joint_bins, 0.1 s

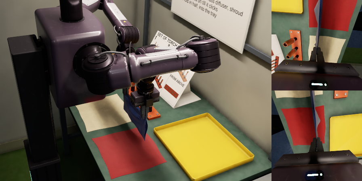R joints 101 20 -115 125 -67 -4 103, 316 -50 179, 2 0 -100, 100 0 2, 2. L joints 97 44 -113 133 -74 -10 87, 316 150 178, 2 1 -100, -100 0 -2, 2. Torso joints 847. Base. Camera -170 -958 970, 37 75 -54, 91 -42 3

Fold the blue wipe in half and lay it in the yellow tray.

131 141 123 134 129 124 119 3 128 113 130 123 129 130 138 4 128 128 128 128
